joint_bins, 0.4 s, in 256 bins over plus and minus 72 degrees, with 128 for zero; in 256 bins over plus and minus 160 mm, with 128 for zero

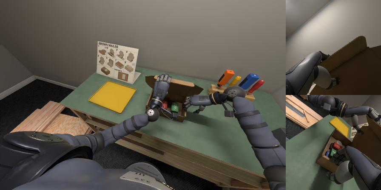R joints 41 35 -35 92 84 -84 -53, 515 -149 971, 1 6 -100, 4 100 6, 35, tips 15 22 124, 21 72 126, 4 72 125, -12 72 121, -27 75 109. L joints 17 14 -45 110 -76 -44 81, 579 30 1100, 96 -7 -28, -28 2 -96, 38, tips 15 -21 124, 21 -75 125, 4 -74 125, -13 -73 123, -27 -77 109. Torso joints 767. Base. Head 19 49. Camera 120 25 1476, 63 22 -75, 33 -94 0

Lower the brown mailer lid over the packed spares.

128 128 128 127 128 128 128 98 128 128 128 128 128 128 128 128 128 128 128 128 128 128 128 132 126 131 137 182 110 84 208 128 137 128 128 112 127 128 112 127 130 110 127 129 116 125 128 128 128 128 128 128
